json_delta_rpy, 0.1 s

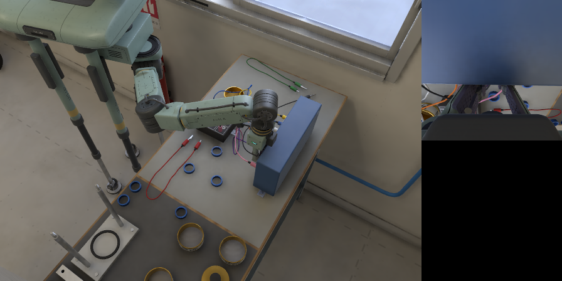R 739 -271 998, -1 0 -100, -24 -97 0, 15. Base. Camera 808 -895 1963, -20 54 -82, 95 31 -3

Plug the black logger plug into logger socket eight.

{"arm": {"grip": 0.23}}
